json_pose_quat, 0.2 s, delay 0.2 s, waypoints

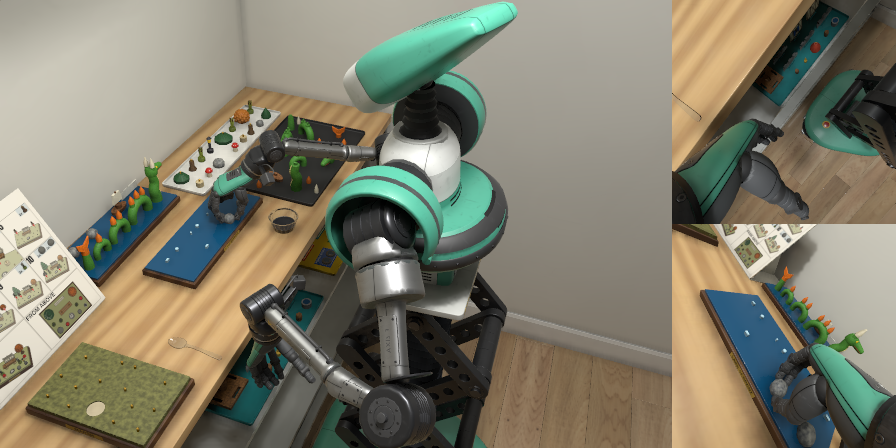R 510 -88 40, 8 3 -100, 86 51 9, 20, tips 15 27 124, 23 63 125, 6 62 125, -10 43 56, -22 42 51. L 179 268 -28, -61 10 -79, -75 26 61, 96, tips 15 12 123, 21 -106 124, 4 -106 125, -13 -107 122, -28 -104 102. Base. Camera -190 1032 1035, 27 -74 -62, -94 -35 1
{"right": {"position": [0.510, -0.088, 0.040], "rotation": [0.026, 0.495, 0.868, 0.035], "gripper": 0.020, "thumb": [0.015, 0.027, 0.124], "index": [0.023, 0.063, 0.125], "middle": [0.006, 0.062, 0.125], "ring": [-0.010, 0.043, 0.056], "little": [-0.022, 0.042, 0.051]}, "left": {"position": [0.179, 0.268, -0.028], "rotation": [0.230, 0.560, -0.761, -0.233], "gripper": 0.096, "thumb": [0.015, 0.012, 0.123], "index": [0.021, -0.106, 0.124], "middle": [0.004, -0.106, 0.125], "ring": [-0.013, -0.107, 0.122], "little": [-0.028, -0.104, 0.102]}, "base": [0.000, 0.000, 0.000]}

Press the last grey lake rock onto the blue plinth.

{"right": {"position": [0.511, -0.088, 0.030], "rotation": [0.025, 0.495, 0.868, 0.034], "gripper": 0.006, "thumb": [0.017, 0.048, 0.118], "index": [0.021, 0.051, 0.121], "middle": [0.006, 0.053, 0.121], "ring": [-0.010, 0.043, 0.055]}, "left": {"position": [0.181, 0.268, -0.027], "rotation": [0.227, 0.561, -0.762, -0.231]}}
